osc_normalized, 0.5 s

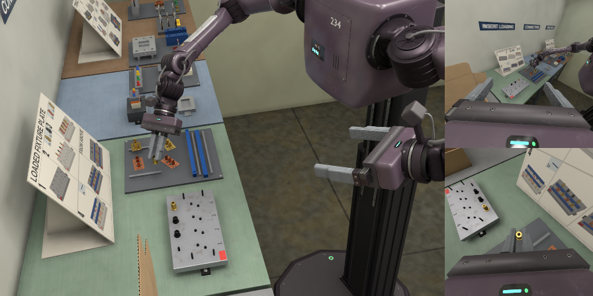R 540 -257 93, 51 50 -70, 70 -72 0, 12. L 353 367 459, 43 -86 -29, -89 -45 3, 110. Base. Camera 781 919 991, -29 -74 -60, -91 41 -7

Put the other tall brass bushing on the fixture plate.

[0.107, 0.709, -0.002, -0.006, -0.003, -0.207, 1.00, 0.000, 0.004, -0.001, 0.000, 0.000, 0.000, -1.00, 0.000, 0.000, 0.000]
